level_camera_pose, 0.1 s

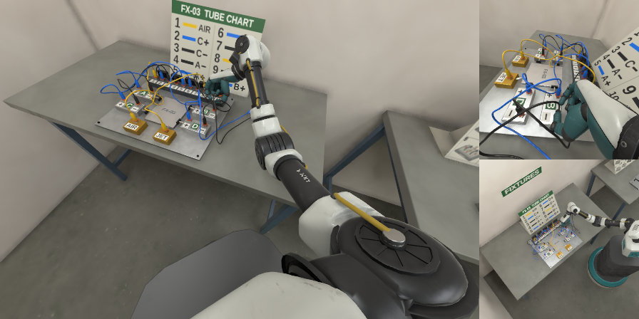R -71 409 530, -26 88 -39, -84 0 55, 7, tips 18 31 107, 18 62 108, 7 43 74, -10 40 66, -22 39 60. Base. Head -27 48. Camera 486, 6 84 55, 100 -8 0
R482602382474588461416500555007t500500500i500500500m500500500r500500500l500500500 B500500500 E500500

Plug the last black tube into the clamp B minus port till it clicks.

R482603382474588461416500555002t499505500i500495500m500500499
